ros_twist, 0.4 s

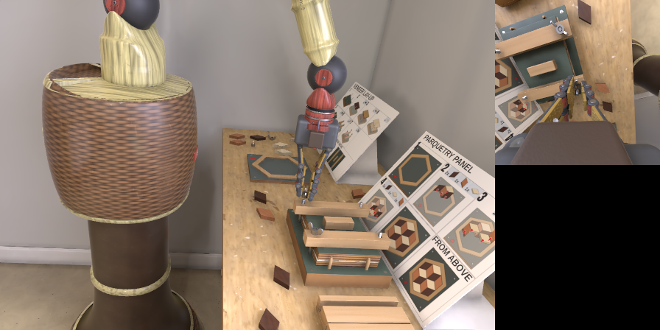R 495 -169 139, 1 -1 -100, -99 15 -1, 13. Base. Camera 326 -933 556, 3 90 -43, 99 2 10

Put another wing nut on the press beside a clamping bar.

twist: {linear: {x: 0.003, y: 0.016, z: -0.014}, angular: {x: 0.01, y: 0.02, z: 0.00}}
gripper: {position: 0.000}
cmd_vel: {linear: {x: 0.000, y: 0.000}, angular: {z: 0.000}}
